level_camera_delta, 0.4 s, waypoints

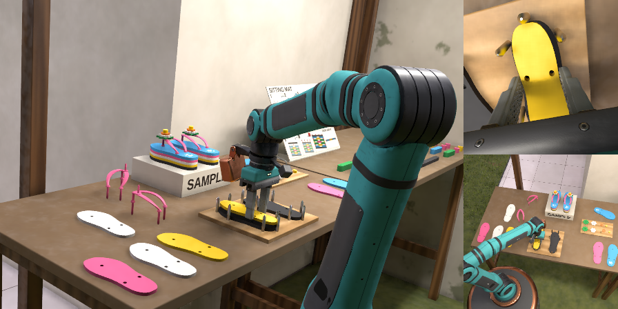R 115 483 1344, 0 100 0, -61 0 -79, 45. Camera 526, 3 25 97, 99 -11 0

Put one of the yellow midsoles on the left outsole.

R500508500500500500497
